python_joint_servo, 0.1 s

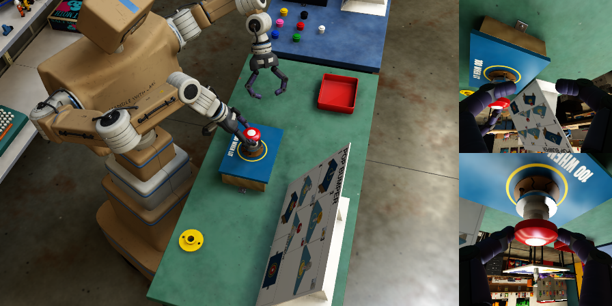R joints 112 -6 -84 75 -67 0 31, 460 115 140, 34 47 -81, -81 59 0, 48, tips 0 -32 145, 0 33 146. L joints 130 60 -94 125 -74 13 36, 414 269 151, 43 -30 -85, 58 82 0, 44, tips 0 31 130, 0 -30 131. Torso joints 401. Base. Camera 1039 -577 1215, -43 44 -79, 75 65 -4
right.servo_j([1.961, -0.103, -1.462, 1.303, -1.176, -0.007, 0.541])
right.gripper.move(0.048)
right.move_thumb(0.000, -0.032, 0.145)
right.move_index(0.000, 0.033, 0.146)
left.servo_j([2.265, 1.050, -1.648, 2.181, -1.296, 0.235, 0.636])
left.gripper.move(0.044)
left.move_thumb(0.000, 0.031, 0.130)
left.move_index(0.000, -0.030, 0.131)
torso.move(0.401)
base.move(0.000, 0.000, 0.000)

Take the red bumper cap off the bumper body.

right.servo_j([1.953, 0.032, -1.439, 1.444, -1.182, 0.029, 0.494])
right.gripper.move(0.033)
right.move_thumb(0.000, 0.001, 0.133)
right.move_index(0.000, -0.014, 0.125)
left.servo_j([2.264, 1.048, -1.649, 2.180, -1.295, 0.234, 0.637])
